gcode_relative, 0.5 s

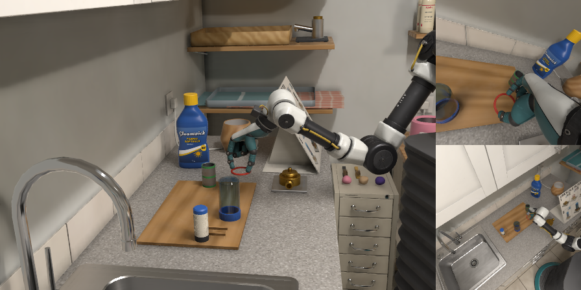R 563 -286 107, 19 17 -97, 68 -74 0, 28, tips 15 16 125, 15 73 125, 6 45 62, -10 43 56, -22 42 51. Base. Camera 848 1057 603, -16 -94 -30, -98 18 -4

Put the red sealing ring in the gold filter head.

G91 G1 X-104.1 Y-35.0 Z-2.8 A0.1 B-0.1 C-17.5 S12.2
